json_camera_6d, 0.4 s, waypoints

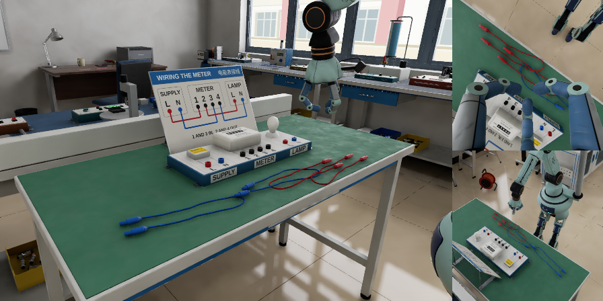R 274 -110 911, 17 87 46, -70 44 -56, 22, tips 0 -19 133, 17 10 132, -17 10 132. Base. Camera 423, 2 -94 -35
{"arm": {"position": [0.274, -0.110, 0.911], "rotation": [0.692, 0.228, -0.685, -0.702, 0.435, -0.564], "gripper": 0.022, "thumb": [0.000, -0.019, 0.133], "index": [0.017, 0.010, 0.132], "middle": [-0.017, 0.010, 0.132]}, "base": [0.000, 0.000, 0.000]}

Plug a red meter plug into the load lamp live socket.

{"arm": {"position": [0.303, -0.042, 1.053], "rotation": [0.600, 0.286, -0.747, -0.693, 0.653, -0.307], "gripper": 0.022, "thumb": [0.000, -0.019, 0.133], "index": [0.016, 0.009, 0.133], "middle": [-0.016, 0.009, 0.133]}, "base": [0.000, 0.000, 0.000]}
